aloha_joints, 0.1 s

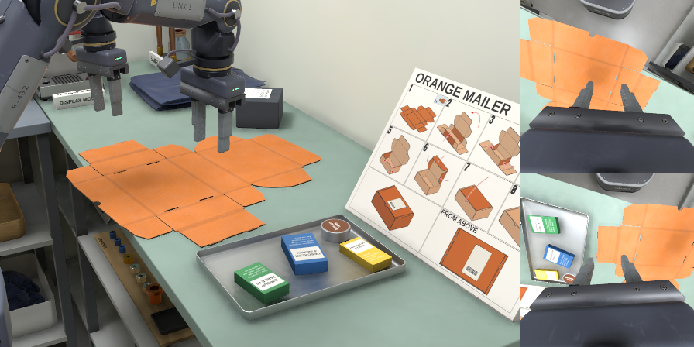R joints -10 34 1 75 -17 76 8, 535 -169 190, -1 6 -100, -13 99 6, 50. L joints -12 30 0 86 -18 68 28, 504 158 167, 1 -6 -100, -16 99 -6, 50. Torso joints 463. Base. Camera -83 -1090 625, 56 72 -41, 78 -62 0
[-0.202, 0.517, -0.003, 1.508, -0.310, 1.180, 0.484, 0.46, -0.170, 0.586, 0.018, 1.311, -0.301, 1.322, 0.138, 0.45, 0.463, 0.000, 0.000, 0.000]

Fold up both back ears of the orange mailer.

[-0.202, 0.513, -0.002, 1.513, -0.309, 1.176, 0.482, 0.46, -0.133, 0.651, 0.018, 1.263, -0.299, 1.287, 0.086, 0.45, 0.463, 0.000, 0.000, 0.000]
